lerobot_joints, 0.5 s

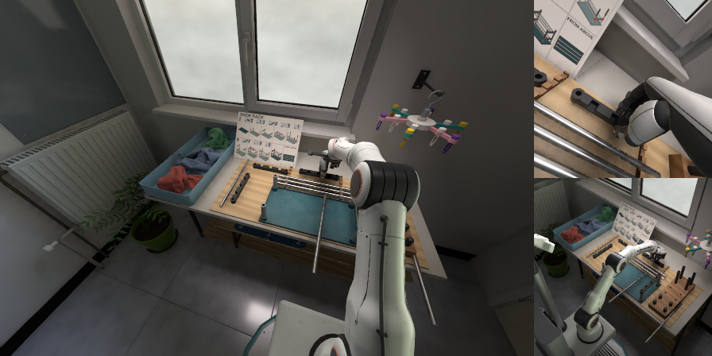R joints -7 44 73 -16 30 4, 847 99 58, 0 0 -100, 100 2 0, 19, tips 22 45 177, 34 86 178, 9 86 178, -14 59 80, -31 59 72. Torso joints 458. Base. Camera 22 181 731, 70 21 -68, 29 -96 0
{"j1.pos": -6.7, "j2.pos": 44.1, "j3.pos": 73.3, "j4.pos": -16.1, "j5.pos": 30.1, "j6.pos": 4.4, "grip.pos": 14, "thumb_x.pos": 21.5, "thumb_y.pos": 45.3, "thumb_z.pos": 176.5, "index_x.pos": 33.7, "index_y.pos": 86.2, "index_z.pos": 178.2, "middle_x.pos": 9.5, "middle_y.pos": 85.9, "middle_z.pos": 178.2, "ring_x.pos": -14.3, "ring_y.pos": 59.2, "ring_z.pos": 79.8, "little_x.pos": -30.9, "little_y.pos": 59.3, "little_z.pos": 72.2, "t1.pos": 458.3, "forward.pos": 0.0, "left.pos": 0.0, "turn_left.pos": 0.0}

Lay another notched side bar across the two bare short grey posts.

{"j1.pos": -6.9, "j2.pos": 40.5, "j3.pos": 76.1, "j4.pos": -8.6, "j5.pos": 30.2, "j6.pos": -6.7, "grip.pos": 3, "thumb_x.pos": 22.3, "thumb_y.pos": 56.5, "thumb_z.pos": 173.7, "index_x.pos": 32.9, "index_y.pos": 81.6, "index_z.pos": 176.8, "middle_x.pos": 9.1, "middle_y.pos": 79.8, "middle_z.pos": 176.1, "ring_x.pos": -14.3, "ring_y.pos": 60.5, "ring_z.pos": 79.0, "little_x.pos": -30.2, "little_y.pos": 59.3, "little_z.pos": 71.9, "t1.pos": 458.3, "forward.pos": 0.1, "left.pos": 0.0, "turn_left.pos": 0.0}
